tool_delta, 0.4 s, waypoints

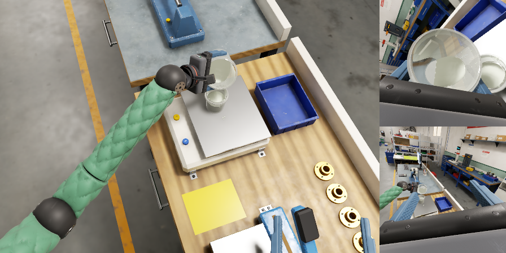R 201 515 102, 14 7 99, 92 -38 -11, 110. L 108 883 669, 72 44 53, -11 83 -54, 96. Camera 1128, 1 89 46, 100 -1 0

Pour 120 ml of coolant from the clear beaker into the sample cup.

R500500500500500500500 L530479501480502481490
